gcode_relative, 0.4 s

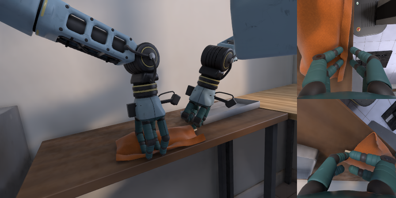R 360 -38 17, 25 26 -93, -48 87 12, 0, tips 1 1 132, 19 13 106, -19 12 106, -19 -12 106. L 323 134 17, -7 1 -100, -99 16 7, 15, tips 18 15 132, 19 -16 131, -19 -16 131, -19 16 131. Base. Camera -17 326 216, 85 -49 -18, -51 -85 -11

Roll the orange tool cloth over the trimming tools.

T1 G91 G1 X0.6 Y-6.9 Z1.4
T2 G91 G1 X-0.1 Y1.1 Z8.1 A0.0 B0.0 C0.0 S21.1
T2 M100 (thumb) 0.0 4.5 0.6
T2 M100 (index) 0.0 -4.7 0.3
T2 M100 (middle) 0.0 -4.5 -0.1
T2 M100 (ring) 0.0 4.1 -0.1
